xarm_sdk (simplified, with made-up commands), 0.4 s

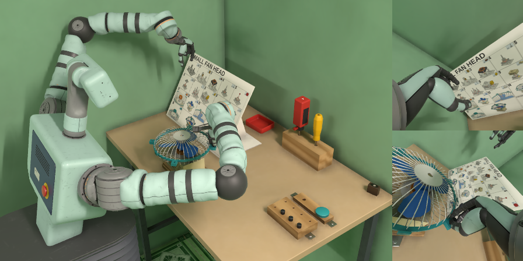R 544 -72 131, 0 4 -100, 50 86 4, 2, tips 10 33 102, 22 49 106, 4 46 105. L 628 220 312, 0 0 -100, -94 -34 0, 28, tips 13 -11 104, 12 -68 105, 5 -37 62. Base. Camera -167 -1153 1006, 43 73 -54, 84 -54 -5
right.set_servo_cartesian([543.7, -72.3, 131.3, 177.8, -1.3, 149.8])
right.set_gripper_position(18)
right.move_thumb(9.5, 33.1, 102.4)
right.move_index(22.2, 48.6, 106.2)
right.move_middle(3.7, 46.3, 104.5)
left.set_servo_cartesian([627.6, 220.2, 312.1, -180.0, 0.0, -70.1])
left.set_gripper_position(300)
left.move_thumb(12.9, -11.3, 104.3)
left.move_index(12.2, -67.8, 105.4)
left.move_middle(5.3, -36.8, 62.0)
base.move(0.0, 0.0, 0.0)

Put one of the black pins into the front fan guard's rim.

right.set_servo_cartesian([543.6, -72.7, 128.2, 177.9, -1.4, 149.8])
right.set_gripper_position(86)
right.move_thumb(9.4, 30.5, 102.6)
right.move_index(22.2, 52.3, 106.4)
right.move_middle(3.7, 50.6, 104.6)
left.set_servo_cartesian([627.9, 220.2, 311.4, -180.0, 0.1, -70.1])
left.set_gripper_position(301)
left.move_thumb(12.2, -11.3, 104.2)
left.move_index(12.2, -68.2, 105.4)
left.move_middle(5.3, -36.8, 62.1)
